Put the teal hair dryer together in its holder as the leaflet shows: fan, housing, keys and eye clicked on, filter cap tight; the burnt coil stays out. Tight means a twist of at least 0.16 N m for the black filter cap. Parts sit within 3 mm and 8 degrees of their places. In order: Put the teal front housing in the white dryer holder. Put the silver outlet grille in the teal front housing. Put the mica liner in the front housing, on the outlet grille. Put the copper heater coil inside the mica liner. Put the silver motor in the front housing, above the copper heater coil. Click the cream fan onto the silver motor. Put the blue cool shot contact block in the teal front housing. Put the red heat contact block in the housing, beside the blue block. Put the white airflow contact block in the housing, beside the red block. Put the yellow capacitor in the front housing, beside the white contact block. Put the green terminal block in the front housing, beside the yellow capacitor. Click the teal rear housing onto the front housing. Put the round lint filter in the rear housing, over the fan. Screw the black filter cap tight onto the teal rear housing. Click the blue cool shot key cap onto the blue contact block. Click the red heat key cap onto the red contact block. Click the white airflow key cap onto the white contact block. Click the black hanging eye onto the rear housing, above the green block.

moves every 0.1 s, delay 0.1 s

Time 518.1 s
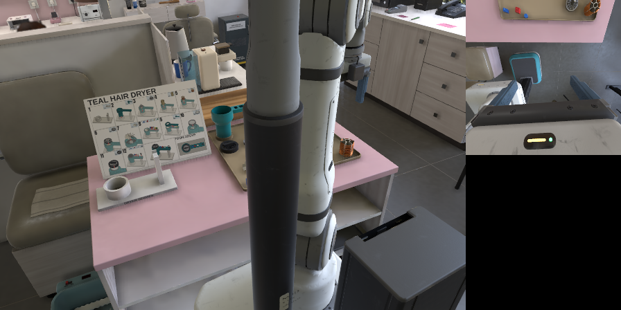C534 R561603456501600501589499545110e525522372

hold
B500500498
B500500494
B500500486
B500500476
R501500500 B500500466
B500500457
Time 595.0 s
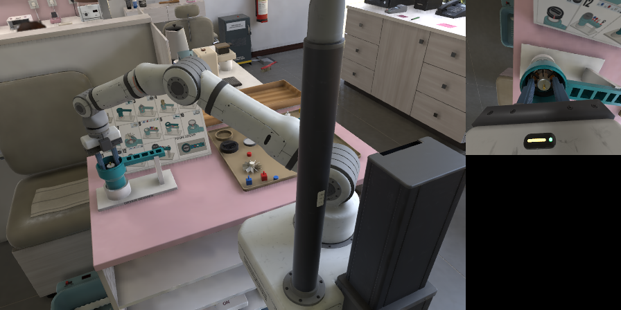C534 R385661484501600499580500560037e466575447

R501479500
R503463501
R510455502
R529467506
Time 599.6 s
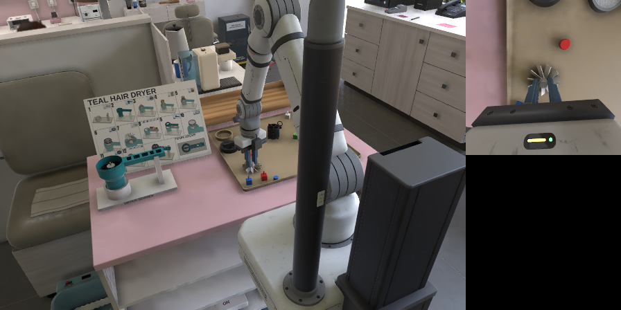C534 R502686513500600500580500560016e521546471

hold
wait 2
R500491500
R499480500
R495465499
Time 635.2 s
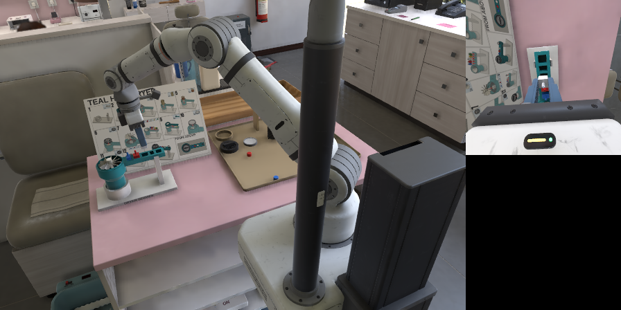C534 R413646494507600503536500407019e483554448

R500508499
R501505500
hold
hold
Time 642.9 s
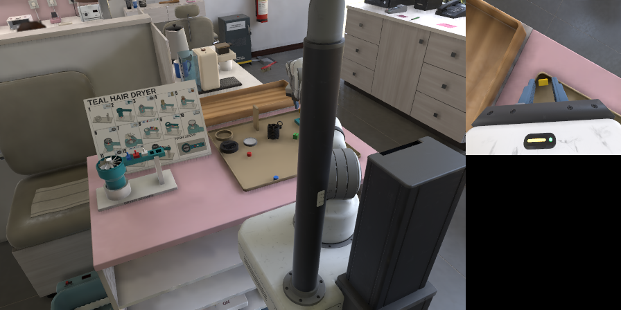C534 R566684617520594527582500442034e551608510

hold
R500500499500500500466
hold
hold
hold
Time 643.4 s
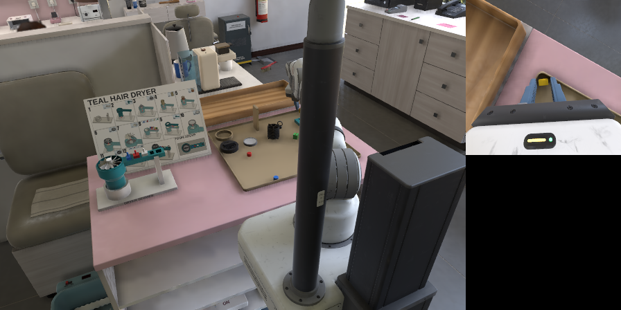C534 R565684617520594527582500442020e550608510

hold
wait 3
R500490500
R499479499
R494463495500502500500
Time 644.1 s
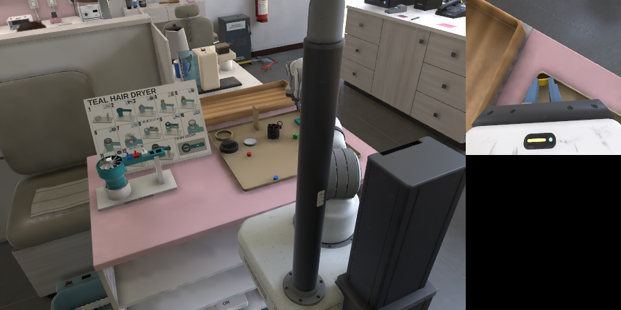C534 R565682617520594527582500442019e550606510

R486454489500504500500
R476452482500505500500
R468459475500505500500
R461468471499505500500
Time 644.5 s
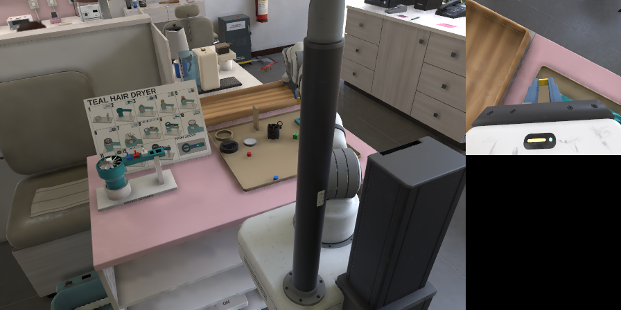C534 R560667613521594527579500439019e547591506

R458476468499505500500
R456482466499505500500
R455486465500505500500
R454489465500505500500
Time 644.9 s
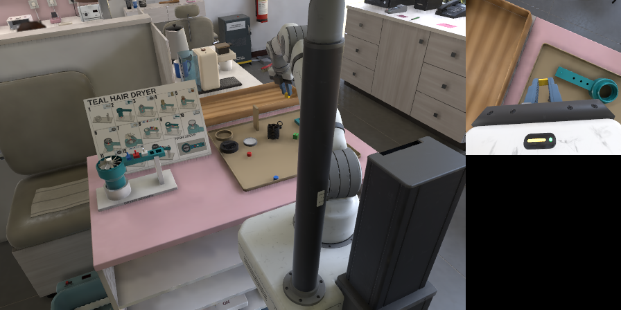C534 R544656600523594525575500433019e539571497

R453492465499505500500
R453494465499505500500
R454496465499505500500
R454496464500505500500
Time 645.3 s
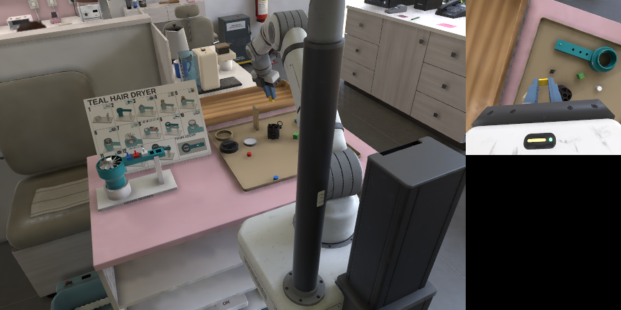C534 R523652582525594523569500428019e527558485

R454496464500505500500
R453496464500505500500
R453496465499505501500
R453496465499505501500
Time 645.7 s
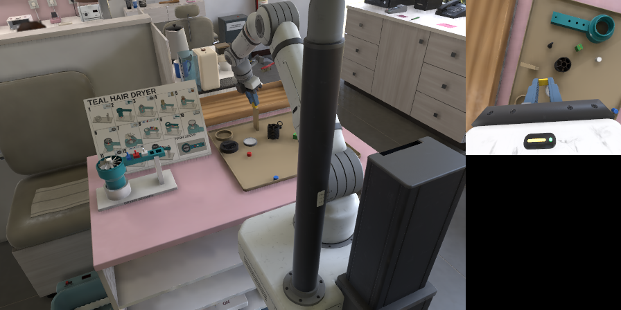C534 R504651567526594522564500423019e519552477

R454496465499505500500
R454496465500505500500
R453496465500505500500
R453496465500505500500
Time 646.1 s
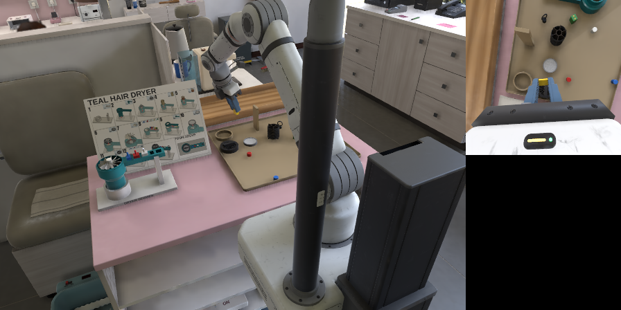C534 R486649552527594520558500419019e510549469

R453496465500505500500
R454496465500505500500
R454496465499505500500
R453496465499505500500
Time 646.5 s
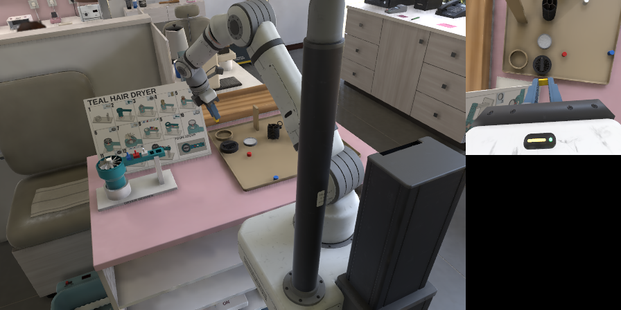C534 R467648536529594518552500415019e502549463

R453496465500505500500
R453496465500505501500
R454496464500505501500
R454497465500505500500
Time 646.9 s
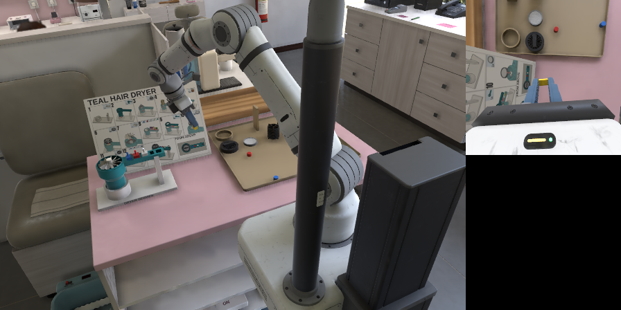C534 R451646523530594516546500411019e495550458

R453497465500505500500
R453496465500505500500
R455496465499505500500
R460497470
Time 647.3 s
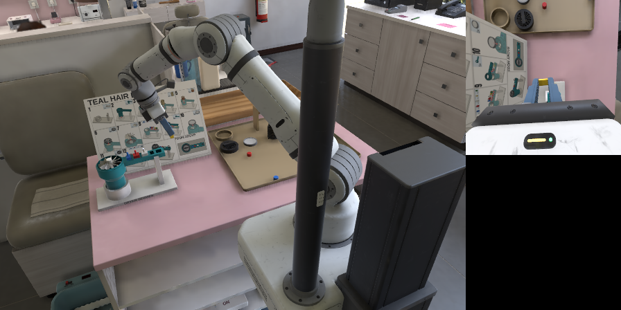C534 R432645508531594514540500408019e485555452

R468500476500502500500
R480503485
R490506492
R497507497
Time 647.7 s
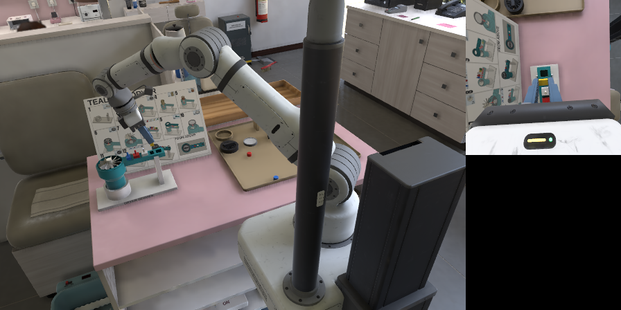C534 R419645497532594512537500407019e478560448

R499508499
R500505500
hold
hold
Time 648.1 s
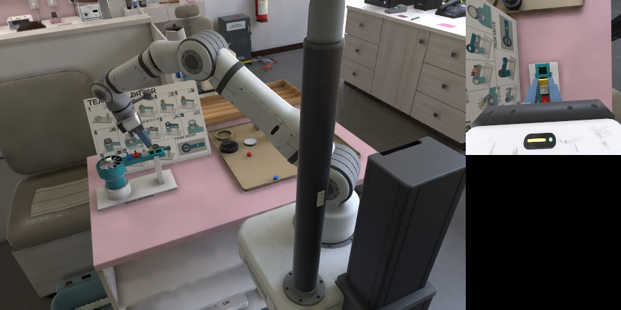C534 R418648496532594512537500407019e476561448

hold
hold
R501503500
R501507500499500501500
R501510500
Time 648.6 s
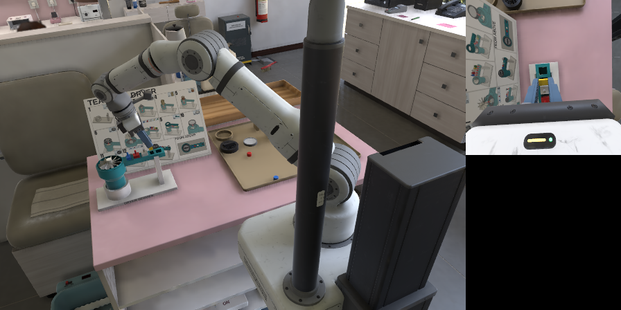C534 R418648496531594512537500407019e476561448

R501509500
R501509500
R500508500
R500508500
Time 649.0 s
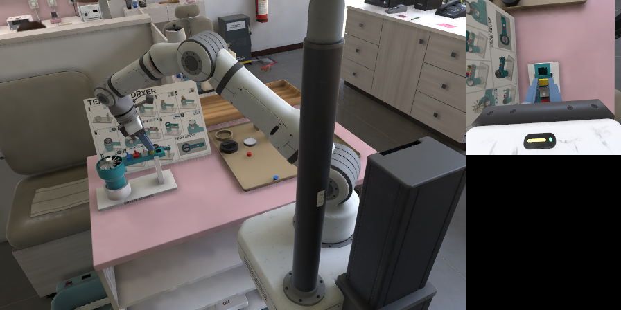C534 R418652496531595511537499407019e476562449

R500506500
hold
R500501500
hold
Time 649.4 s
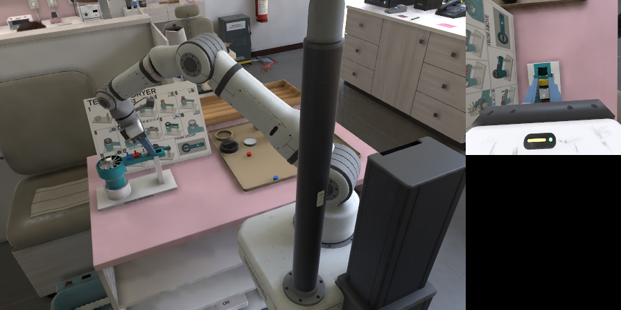C534 R418655496531595511537499407019e475563449

hold
R500500500500500500510
hold
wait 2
R500498500
